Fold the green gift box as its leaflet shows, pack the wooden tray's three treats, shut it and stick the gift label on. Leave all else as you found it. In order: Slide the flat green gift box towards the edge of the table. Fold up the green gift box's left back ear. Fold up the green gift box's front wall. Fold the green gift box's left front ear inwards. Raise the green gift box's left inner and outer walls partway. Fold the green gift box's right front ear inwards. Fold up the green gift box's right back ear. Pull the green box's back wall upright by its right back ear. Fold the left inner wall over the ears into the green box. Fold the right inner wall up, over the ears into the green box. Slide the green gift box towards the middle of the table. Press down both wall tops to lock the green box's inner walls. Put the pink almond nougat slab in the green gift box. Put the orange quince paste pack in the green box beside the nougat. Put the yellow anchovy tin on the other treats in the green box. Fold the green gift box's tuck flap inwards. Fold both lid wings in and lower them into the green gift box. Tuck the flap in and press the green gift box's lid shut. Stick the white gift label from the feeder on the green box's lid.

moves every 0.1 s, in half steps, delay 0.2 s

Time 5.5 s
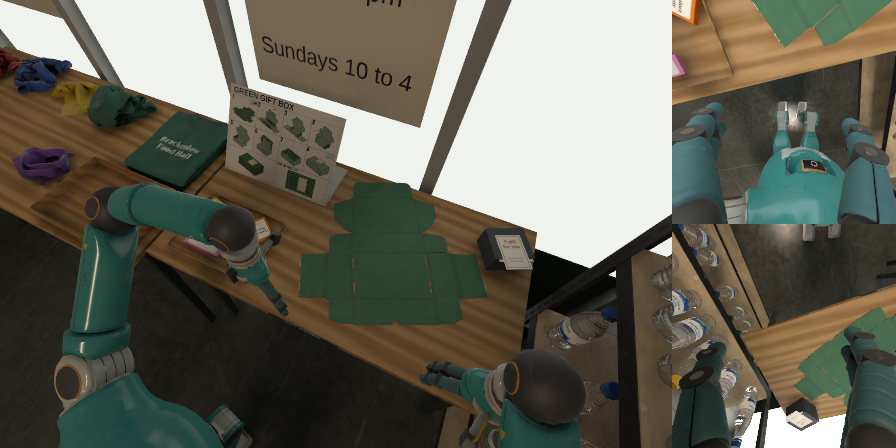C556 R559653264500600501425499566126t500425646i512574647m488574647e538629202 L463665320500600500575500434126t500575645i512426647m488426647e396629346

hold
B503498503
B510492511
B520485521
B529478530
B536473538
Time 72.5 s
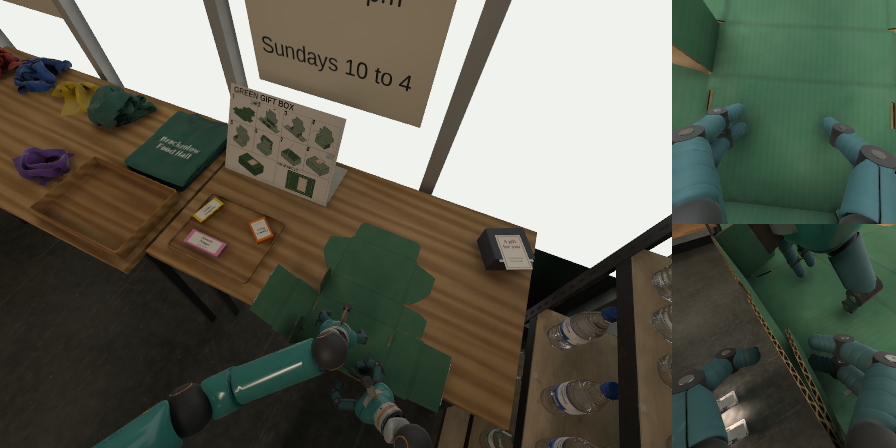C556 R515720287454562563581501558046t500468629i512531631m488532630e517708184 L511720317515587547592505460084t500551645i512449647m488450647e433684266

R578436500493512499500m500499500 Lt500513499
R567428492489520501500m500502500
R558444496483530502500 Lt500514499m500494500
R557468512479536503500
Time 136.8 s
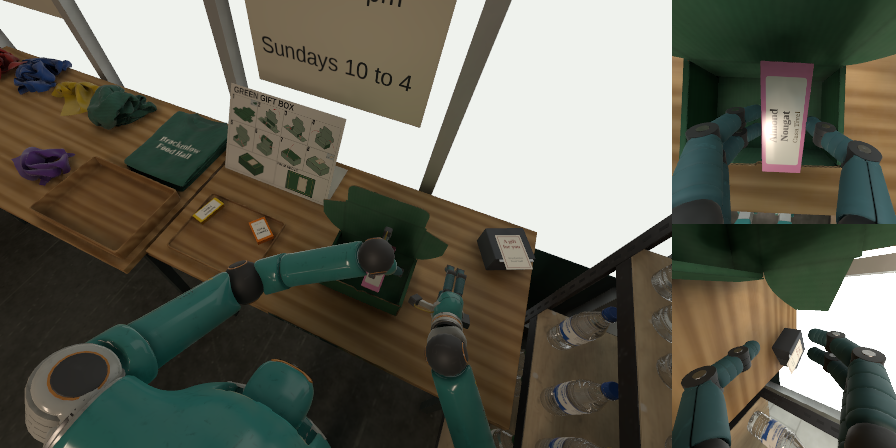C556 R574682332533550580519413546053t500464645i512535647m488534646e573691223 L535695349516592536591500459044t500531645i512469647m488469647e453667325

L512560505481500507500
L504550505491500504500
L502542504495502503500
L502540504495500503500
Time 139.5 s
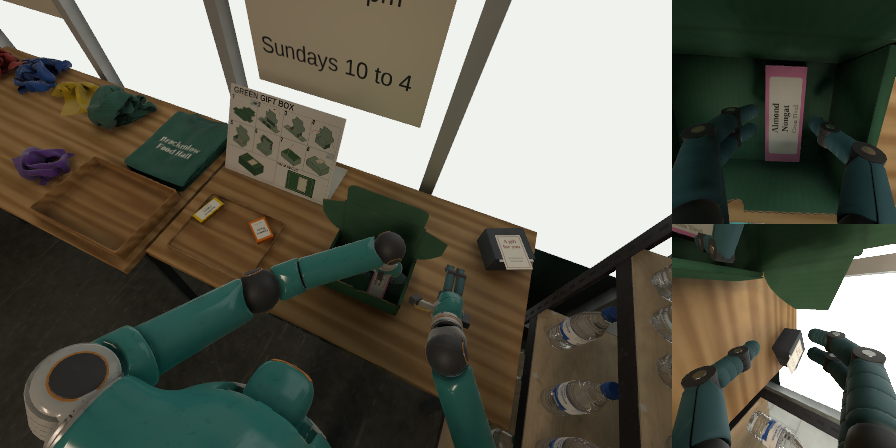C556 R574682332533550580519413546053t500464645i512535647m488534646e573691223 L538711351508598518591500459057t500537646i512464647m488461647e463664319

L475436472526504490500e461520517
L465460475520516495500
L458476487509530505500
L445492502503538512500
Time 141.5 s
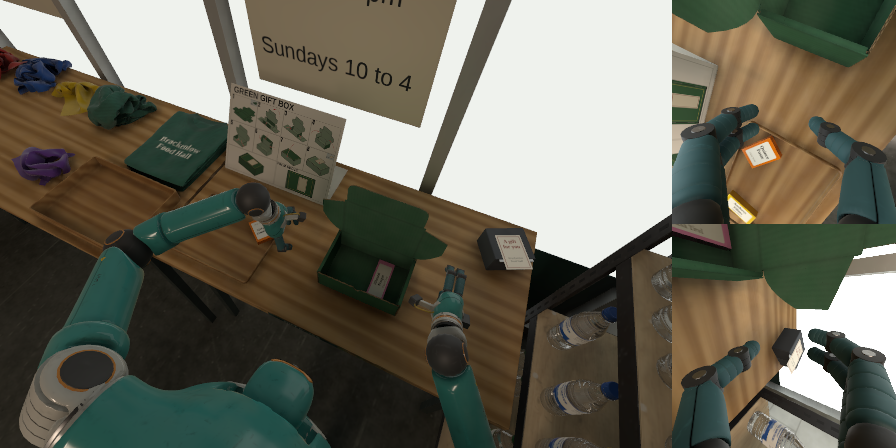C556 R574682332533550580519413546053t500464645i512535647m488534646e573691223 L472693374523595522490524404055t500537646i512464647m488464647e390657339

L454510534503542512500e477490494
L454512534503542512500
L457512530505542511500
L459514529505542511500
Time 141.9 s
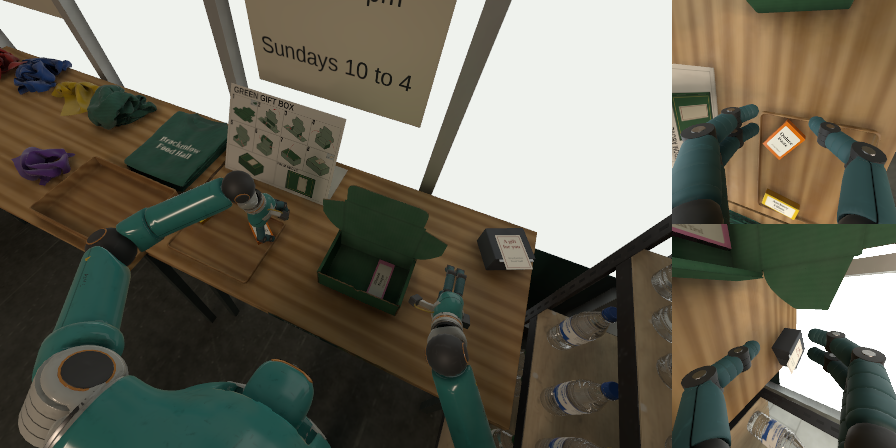C556 R574682332533550580519413546053t500464645i512535647m488534646e573691223 L461695381521596518459525412055t500537646i512464647m488464647e384654338

L460516528503542512500
L461516530504542513500
L465516528506542513500
L467518527505542511500
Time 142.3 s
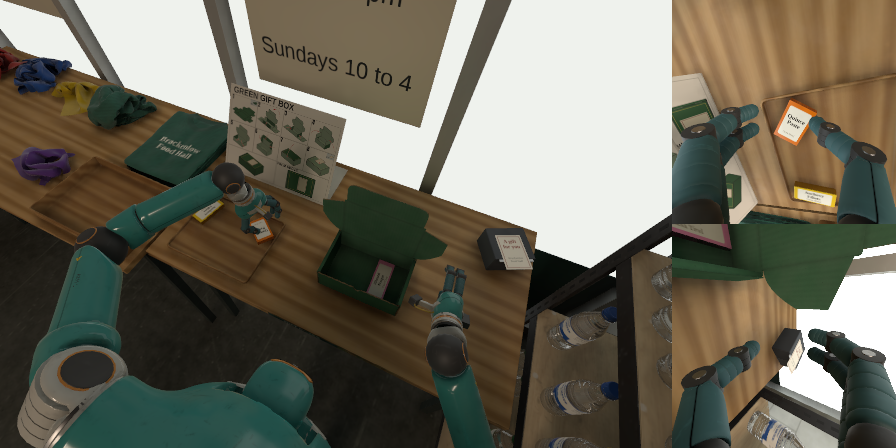C556 R574682332533550580519413546053t500464645i512535647m488534646e573691223 L452698387519597514432523430055t500537646i512464647m488464647e380651337

L468518527503540510500
L479512517502526508500
hold
L500500500
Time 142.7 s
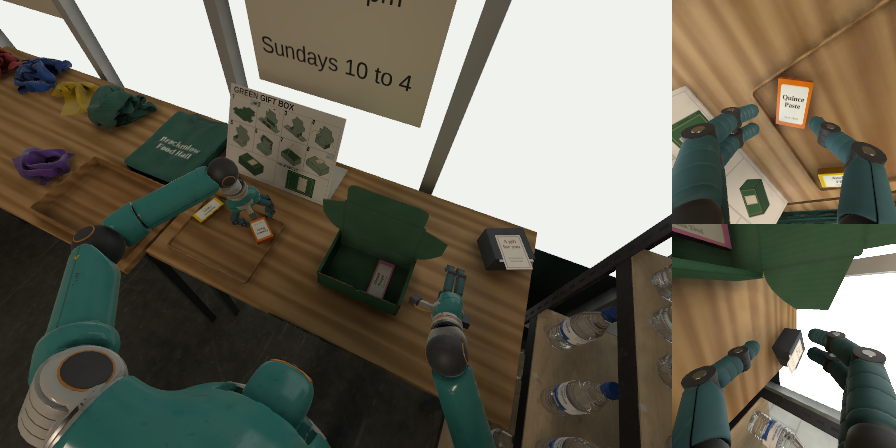C556 R574682332533550580519413546053t500464645i512535647m488534646e573691223 L445702393515598512413519454055t500537646i512464647m488464647e379650337

hold
L500502500t500503500i500497500m500497500
L499520503491502504500t500507500i500493500m500493500
L499542503478504511500t500507500
L499550503472504511500
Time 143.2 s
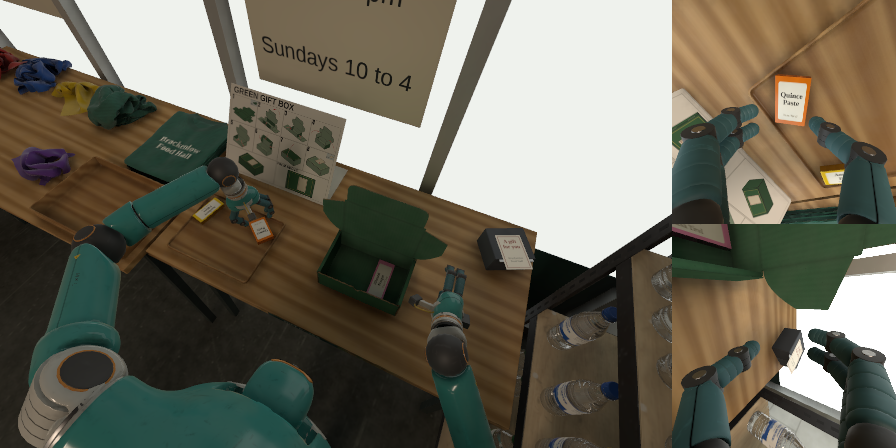C556 R574682332533550580519413546053t500464645i512535647m488534646e573691223 L445702393514598513412519456056t500537646i512464647m488464647e380650337

L499546503472504511500
L500542500482502509500
L502538499492502506500
L500536500
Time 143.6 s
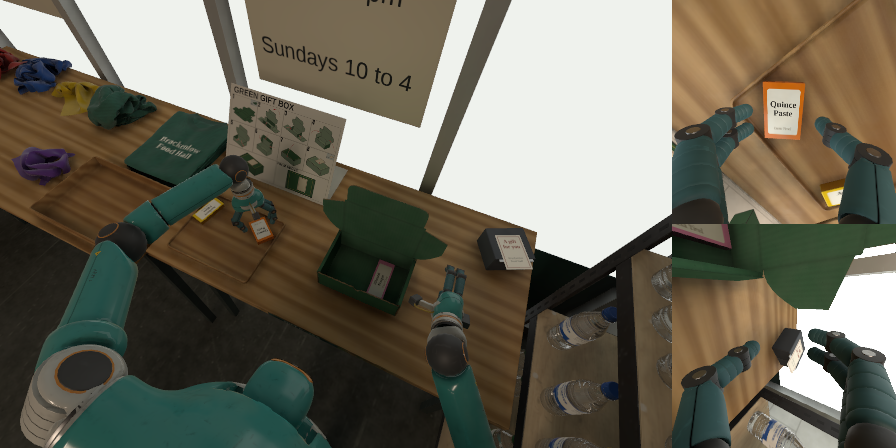C556 R574682332533550580519413546053t500464645i512535647m488534646e573691223 L445711394507600494410504457069t500544646i512458647m488458647e391652341

L500532500500500500500
L498520501
hold
L500502500
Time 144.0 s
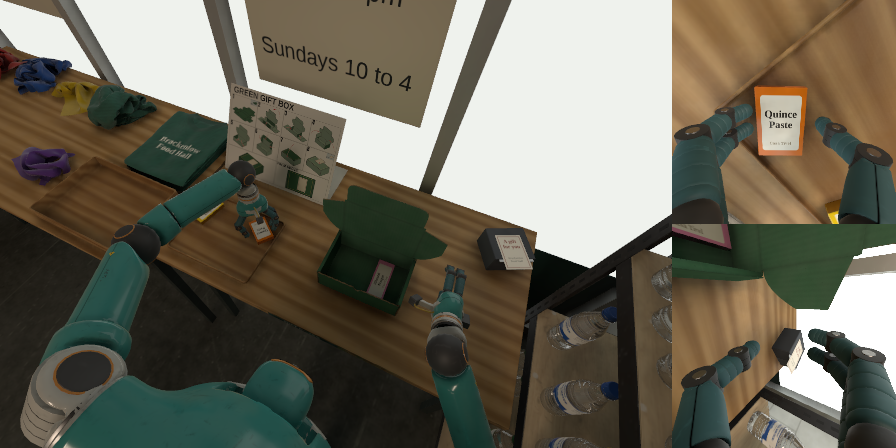C556 R574682332533550580519413546053t500464645i512535647m488534646e573691223 L445719393504599490410500457069t500544646i512458647m488458647e395655341

hold
Lt500497500i500503500m500503500
Lt500495500i500505500m500505500
hold
Lt500495500i500505500m500505500
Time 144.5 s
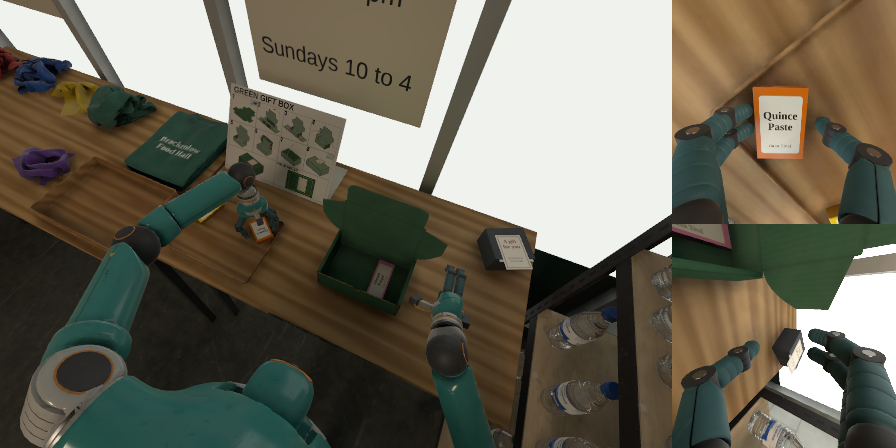C556 R574682332533550580519413546053t500464645i512535647m488534646e573691223 L445720393505599491410500457067t500543646i512459647m488458646e395656341

Lt500495500i500505500m500505500
Lt500495500i500505500m500505500
Lt500495500i500505500m500505500
Lt500495500i500506500m500505500
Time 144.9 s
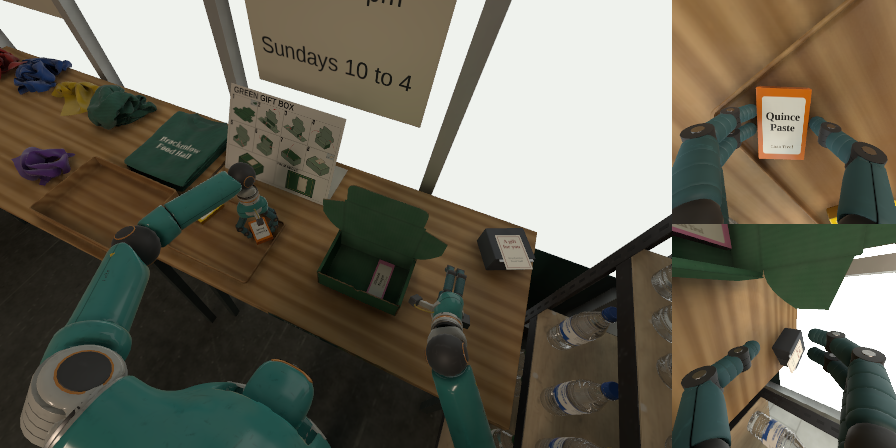C556 R574682332533550580519413546053t500464645i512535647m488534646e573691223 L445720393505599491410500457056t500537646i512464647m488462646e395656341

Lt500500499i500500499m500505500
Lm500505500
Lm500505500
hold
Lt500499500m500501500
Lt500495500i500503500m500503500
Lt500492499i500506499m500505499
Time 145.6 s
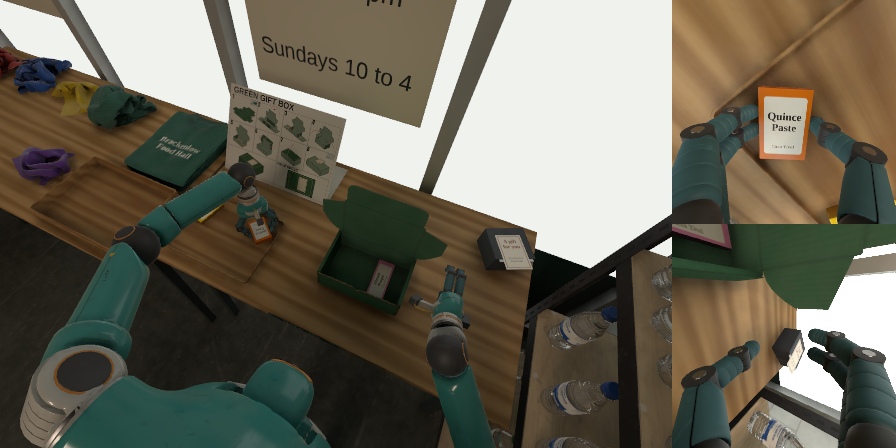C556 R574682332533550580519413546053t500464645i512535647m488534646e573691223 L445720393505599491410500457052t500535645i512466646m488466647e395656341

Lt500491499i500507499m500507499
L500498500
L500474500t500491498i500507499m500508499
L500448500i500508499
L501454502
hold
L500500500
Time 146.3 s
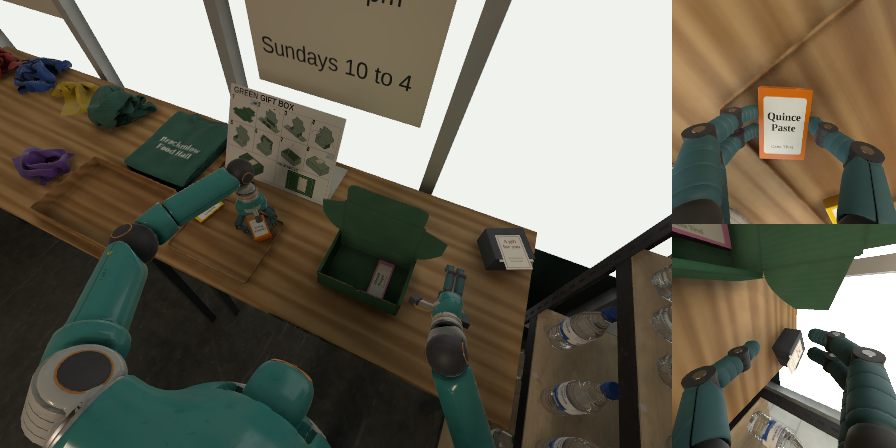C556 R574682332533550580519413546053t500464645i512535647m488534646e573691223 L444715393505599491410500457050t500533645i512466646m488467646e394653341

hold
L502496499500498500500
L514474489500478496500
L531450476500454491500
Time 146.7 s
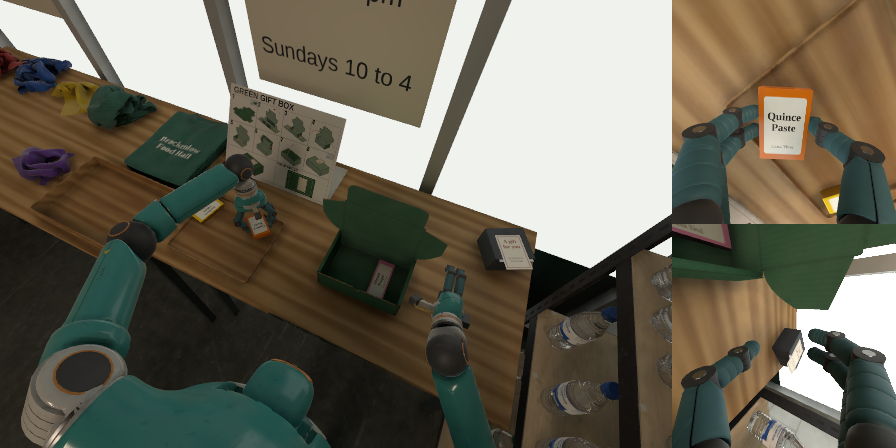C556 R574682332533550580519413546053t500464645i512535647m488534646e573691223 L445713393504599490410500457049t500534645i512467646m488467646e394653341

L541444469501444488500
L545450465501442488500e478496495
L550456465501442488500e482498495
L553464463498442487500e489504496
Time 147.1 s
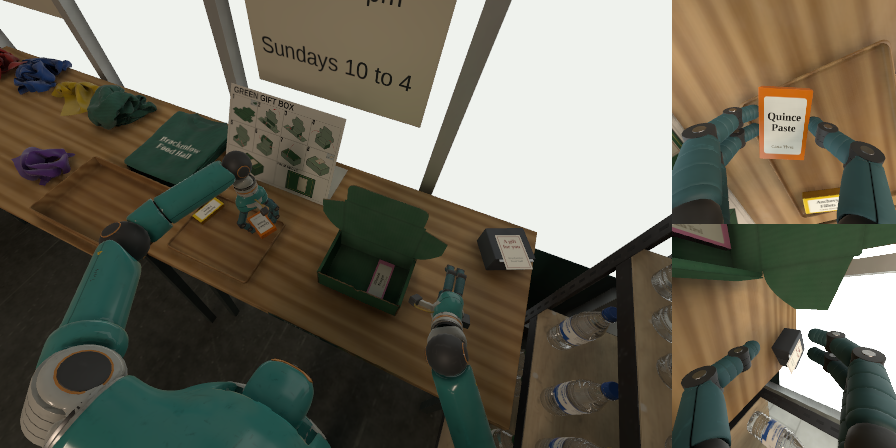C556 R574682332533550580519413546053t500464645i512535647m488534646e573691223 L450704389512599493425504434049t500534645i512467646m488467646e390652341

L556468459498442487500
L560470459500440487500
L565472459500440487500
L566478457498442487500
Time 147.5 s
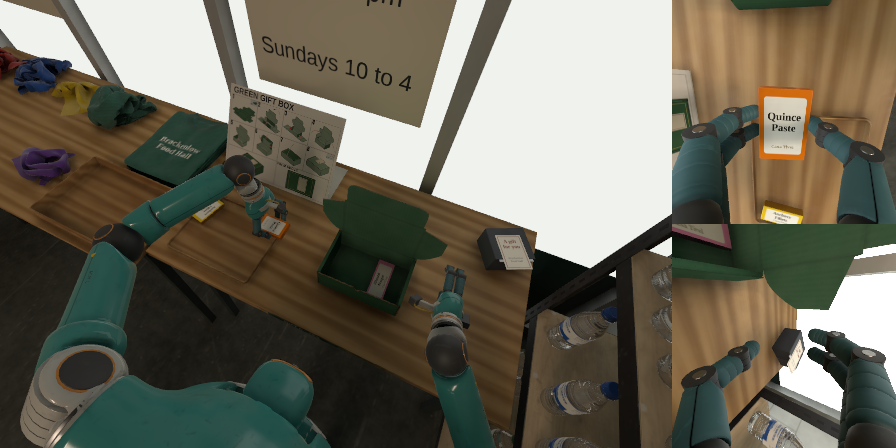C556 R574682332533550580519413546053t500464645i512535647m488534646e573691223 L462696381522598500460509409049t500534645i512467646m488467646e387652340

L568484458498442487500
L569490459500442487500
L570496461501442488500
L573500462499442489500
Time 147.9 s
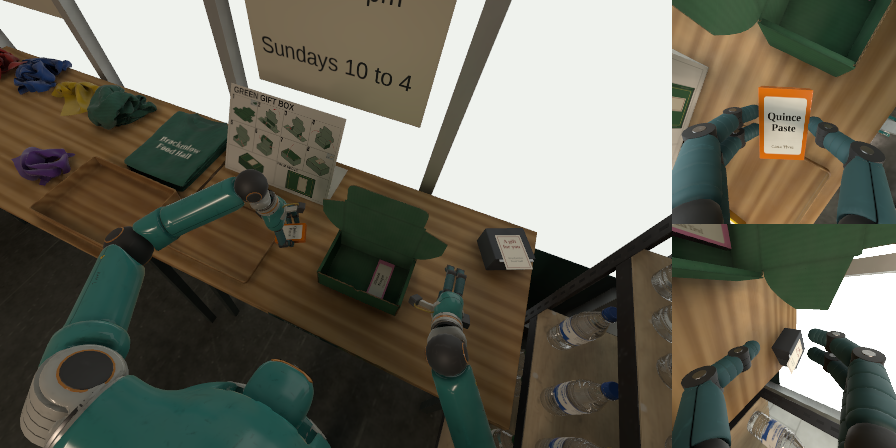C556 R574682332533550580519413546053t500464645i512535647m488534646e573691223 L476691372528595512503511401049t500534645i512467646m488467646e392656340

L580500463498442487500
L584504463500440487500
L584504468501440488500
L582506471499442489500
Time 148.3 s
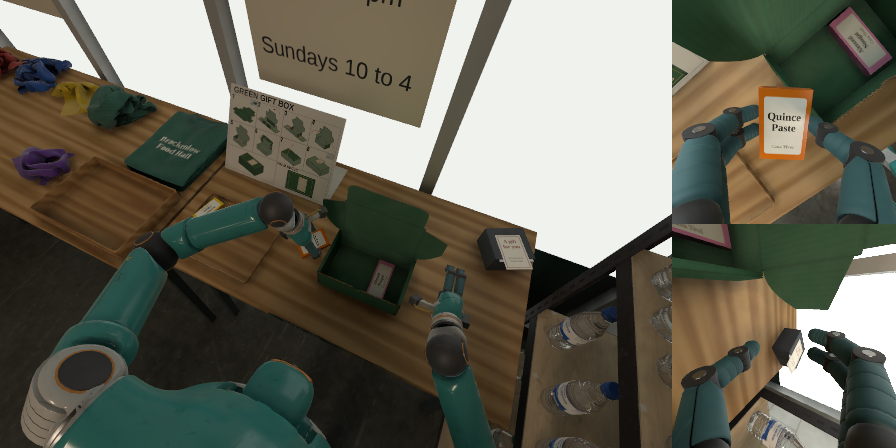C556 R574682332533550580519413546053t500464645i512535647m488534646e573691223 L492690364528593524545509411049t500534645i512467646m488467646e406662340

L575506477500442487500
L565510484499444489500e581508478
L552522492492458497500e571500481
L541540502482474504500e558498483
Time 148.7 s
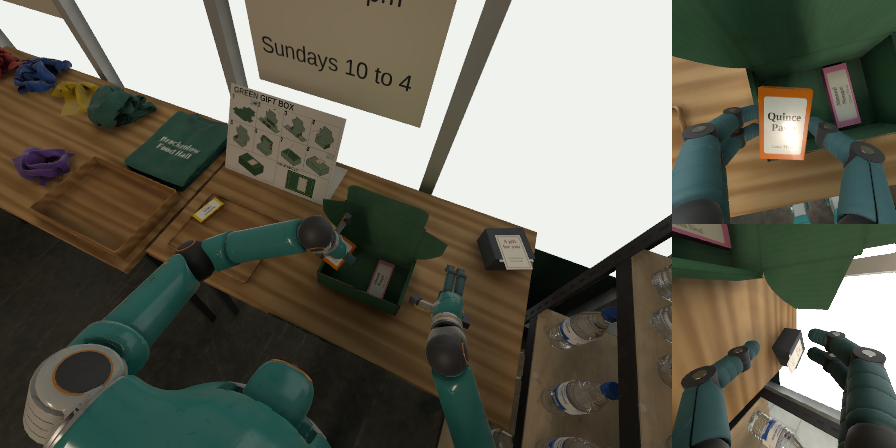C556 R574682332533550580519413546053t500464645i512535647m488534646e573691223 L509692358523591535579504439049t500534645i512467646m488467646e426666337

L530562507475488508500e545502483
L522570509474496510500e537502484
L512568505479500508500e526506485
L504560505489500505500e514510487
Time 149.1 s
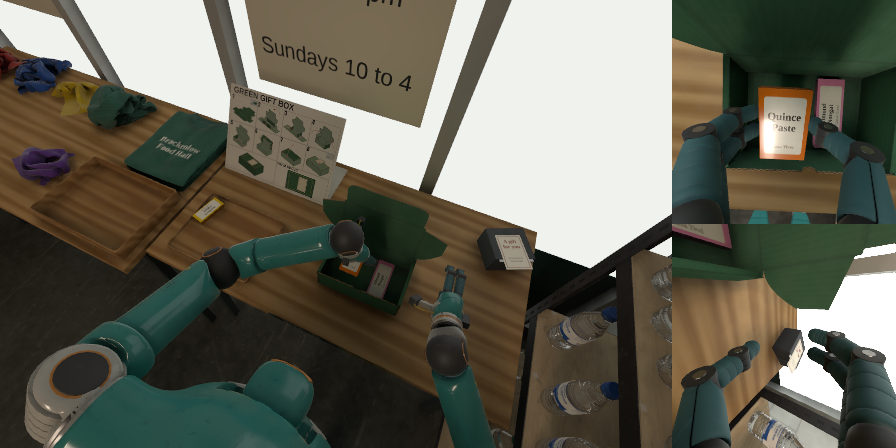C556 R574682332533550580519413546053t500464645i512535647m488534646e573691223 L519700358513595529591500458049t500534645i512467646m488467646e440666333

L502550504493500504500e508510489
L502546504493502504500e509508491
L502540504492502502500
L500530504492500502500
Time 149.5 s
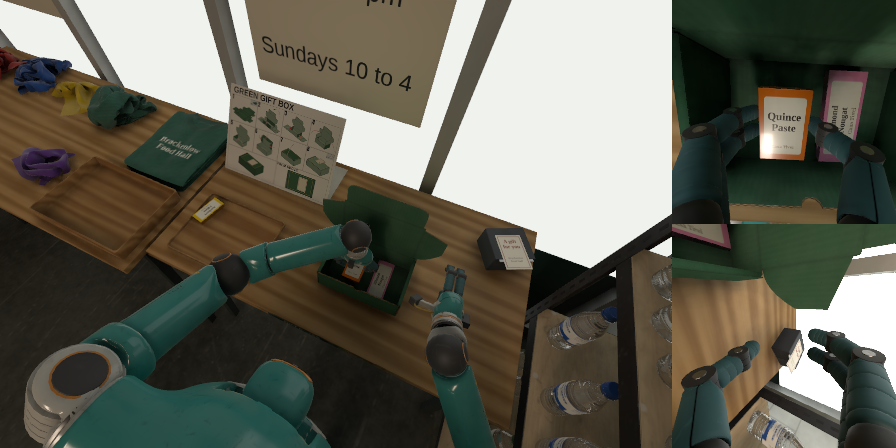C556 R574682332533550580519413546053t500464645i512535647m488534646e573691223 L520713359508598518591500459049t500534645i512467646m488467646e444668330

L498520501
hold
hold
Li500506499
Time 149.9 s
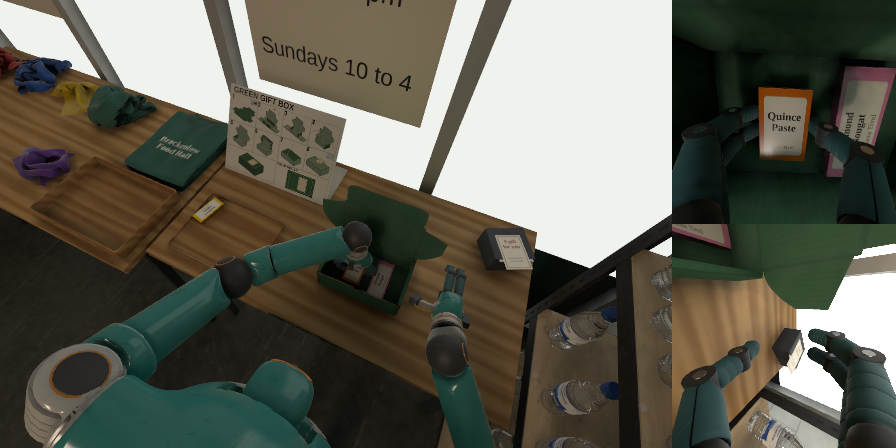C556 R574682332533550580519413546053t500464645i512535647m488534646e573691223 L520720359506599512591500458049t500534645i512467646m488467646e446669329

Lt500496500i500503500m500503500
L500502500500500500500t500501500i500499500m500499500
Lt500502500i500498500m500498500
Lt500502500i500497500m500497500
Lt500503500i500496500m500496501
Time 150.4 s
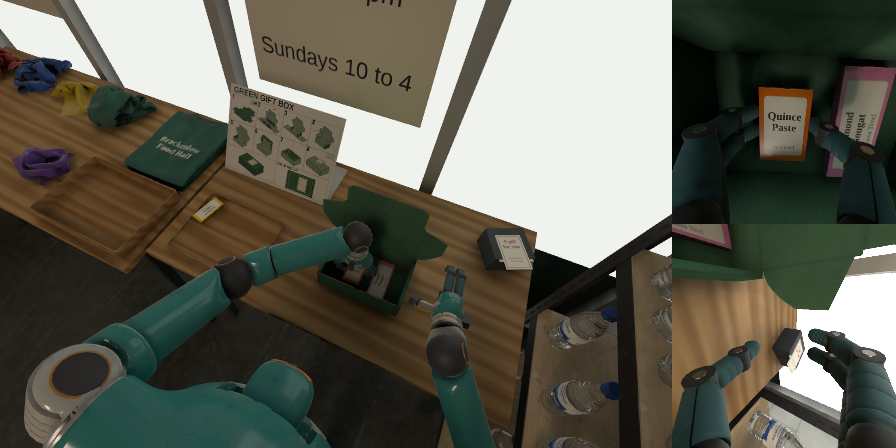C556 R574682332533550580519413546053t500464645i512535647m488534646e573691223 L521720359506599512591500458051t500535645i512466646m488467646e446669329

L498502501t500503500m500495501
hold
Lm500495500
Lm500494500
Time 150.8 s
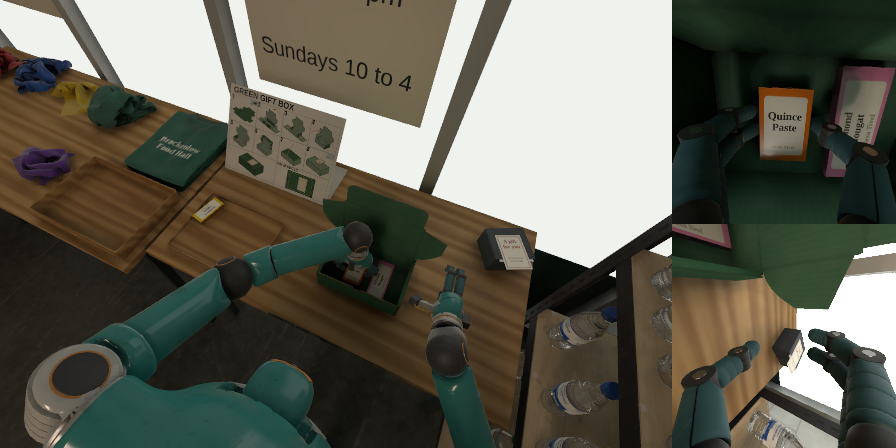C556 R574682332533550580519413546053t500464645i512535647m488534646e573691223 L521720359506599513591500458058t500538645i512462646m488465646e446669329

hold
L499480498504500498500
L498444496509500496500m500496501
L496416491516500492500t500501500m500500501
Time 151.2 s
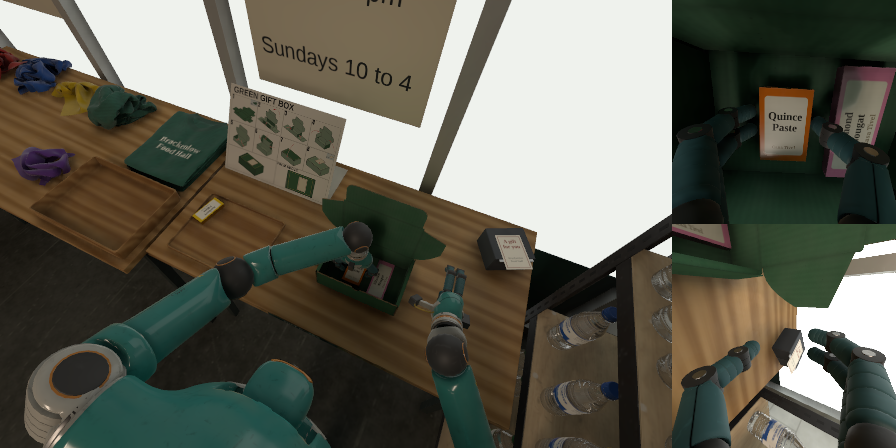C556 R574682332533550580519413546053t500464645i512535647m488534646e573691223 L520720359506599513591500458060t500539645i512462646m488461646e446669329

L491410487520500490500m500502500
L483422479522500491500i500499500e467494518
L475434472524500490500
L463454478519500493500
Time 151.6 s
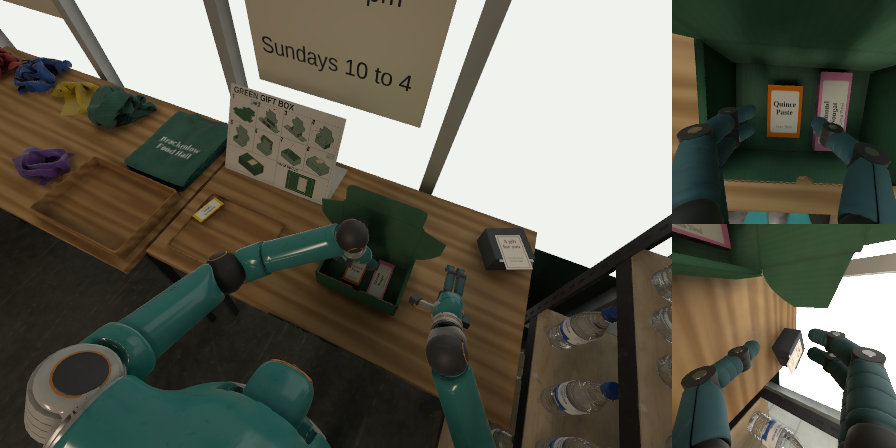C556 R574682332533550580519413546053t500464645i512535647m488534646e573691223 L519703357512596525591500458061t500540645i512462646m488460647e442668331

L452472492508502498500
L437486513501504502500
L423490529500504504500
L410494539e421494516
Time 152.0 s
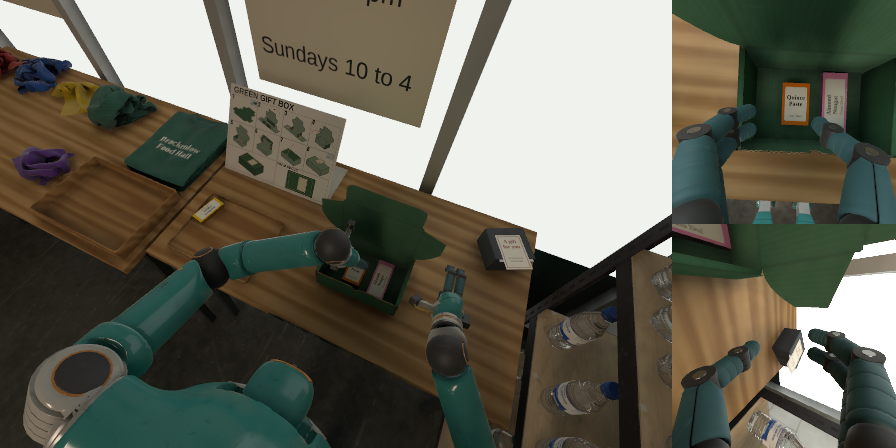C556 R574682332533550580519413546053t500464645i512535647m488534646e573691223 L510694354516592535590501457061t500540645i512461646m488461646e433668334

L404494545497502504500
L405496547497504504500
L411498546500504504500
L417500540500502504500
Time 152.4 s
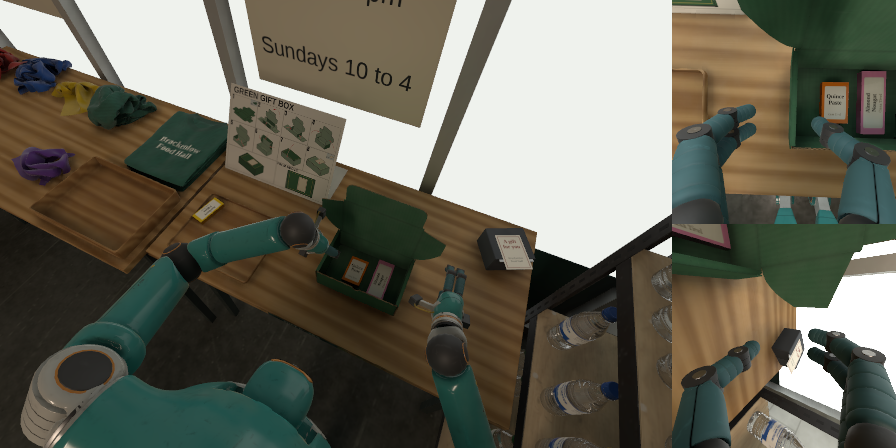C556 R574682332533550580519413546053t500464645i512535647m488534646e573691223 L491692363514593534589503455061t500540645i512461646m488461646e416668337

L420500537500502504500
L422500536500504504500e430484494
L423500538500504504500e432480493
L425502537500504504500e435482490
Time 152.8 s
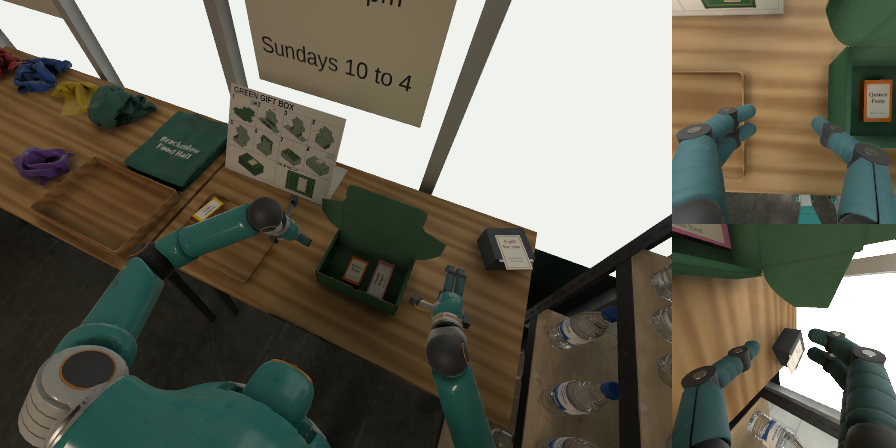C556 R574682332533550580519413546053t500464645i512535647m488534646e573691223 L473692372513593534588505453061t500540645i512461646m488461646e399667337

L425506537
L423504538499502503500
L423504538498504505500
L423504538
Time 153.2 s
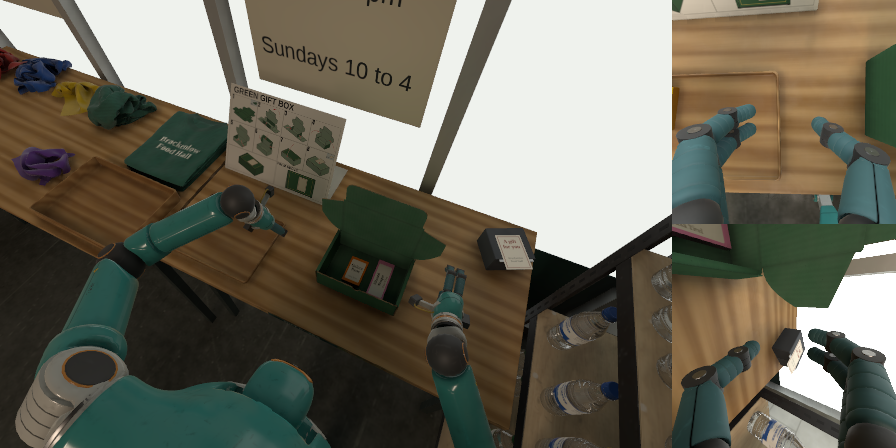C556 R574682332533550580519413546053t500464645i512535647m488534646e573691223 L456693380512593534587507451061t500540645i512461646m488461646e385663335

L424506540500502504500
L424508540500504504500
L424508540500504504500
L424508541
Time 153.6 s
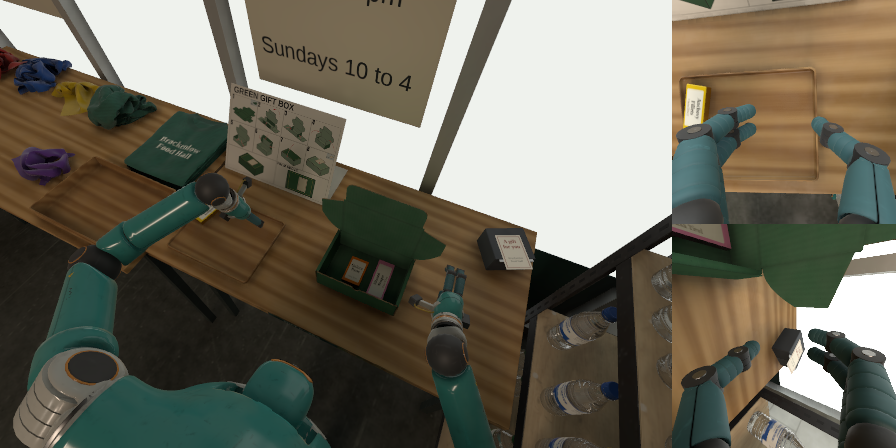C556 R574682332533550580519413546053t500464645i512535647m488534646e573691223 L439694388509594533585509449061t500540645i512461646m488461646e374660331

L426510540500502504500
L426512540500504504500
L424512541500504504500e475482490
L425514543500504504500e480482492
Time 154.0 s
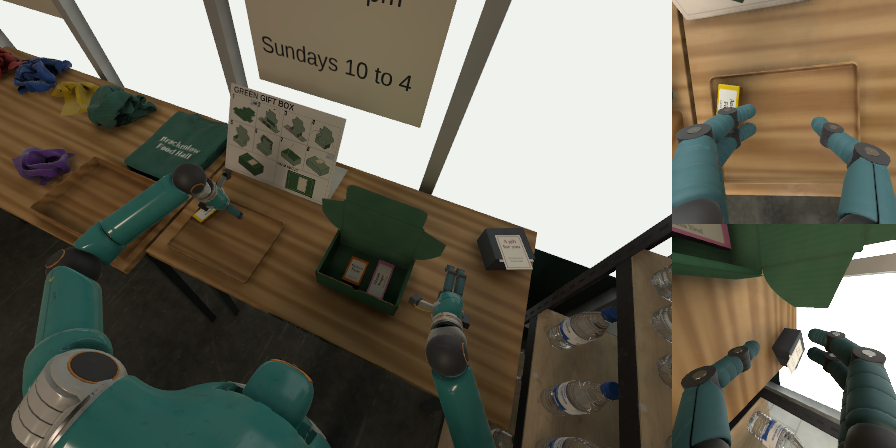C556 R574682332533550580519413546053t500464645i512535647m488534646e573691223 L423696397508594532584511447061t500540645i512461646m488461646e367657327

L425516543
L426514545501502502500
L428518544500504504500
L447514533
